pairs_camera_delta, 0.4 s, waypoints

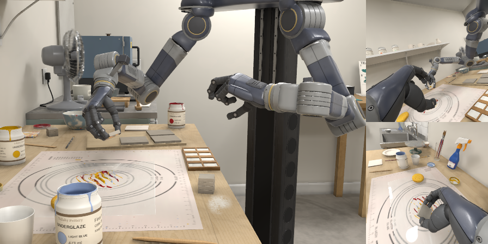R -201 28 1144, 44 89 -10, -65 23 -73, 33, tips 15 23 124, 23 71 126, 6 70 125, -10 42 56, -22 41 52. L 98 -43 1020, -54 48 69, 62 78 -5, 50, tips 15 -14 125, 24 -79 125, 6 -79 125, -10 -40 66, -21 -39 59. Base. Camera 1206, 0 -99 -17

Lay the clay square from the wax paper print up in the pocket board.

R: position x=+20 y=-32 z=-3 rotation rx=-6.5 ry=+8.6 rz=-13.8 grip=-15 thumb thumb_x=+1 thumb_y=+15 thumb_z=-3 index index_x=-1 index_y=-7 index_z=-1 middle middle_x=+0 middle_y=-7 middle_z=-2 ring ring_x=+0 ring_y=+2 ring_z=-1 little little_x=+0 little_y=+1 little_z=-1 | L: position x=-70 y=-15 z=+21 rotation rx=+14.2 ry=-3.9 rz=+7.7 grip=-1 thumb thumb_x=+0 thumb_y=-1 thumb_z=+0 index index_x=+0 index_y=+1 index_z=+0 middle middle_x=+0 middle_y=+0 middle_z=+0 ring ring_x=+0 ring_y=+0 ring_z=+1 little little_x=-1 little_y=+0 little_z=+0 | base forward=+0 left=+0 turn_left=+0.0
